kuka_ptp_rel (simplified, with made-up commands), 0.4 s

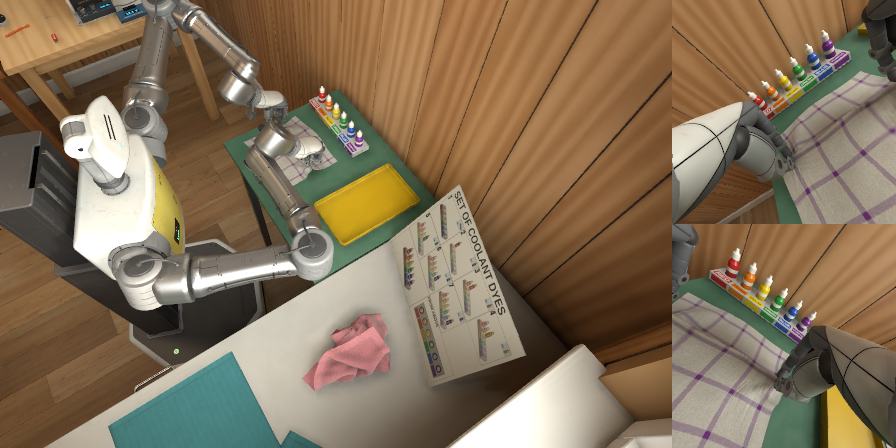R joints 85 22 -74 117 49 -91 91, 539 150 45, 1 0 -100, 94 34 1, 0, tips 18 44 133, 19 59 134, 7 49 68, -11 47 60. L joints 88 96 -83 136 -116 73 -95, 469 334 45, 2 1 -100, -94 -33 -2, 0, tips 17 -39 134, 18 -54 134, 7 -48 68, -11 -46 60. Torso joints 504. Base. Camera 444 -666 1154, 10 46 -88, 98 -22 0

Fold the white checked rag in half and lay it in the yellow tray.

R: PTP_REL {A1 3.94, A2 0.87, A3 5.14, A4 -0.05, A5 5.95, A6 -2.73, A7 -1.62}
R: SET_thumb({thumb_x 0.1, thumb_y 0.9, thumb_z 0.4})
L: PTP_REL {A1 4.64, A2 2.26, A3 4.08, A4 -2.19, A5 8.50, A6 3.35, A7 -6.14}
L: GRIP(0.6)
L: SET_thumb({thumb_x 0.8, thumb_y -1.2, thumb_z -0.6})
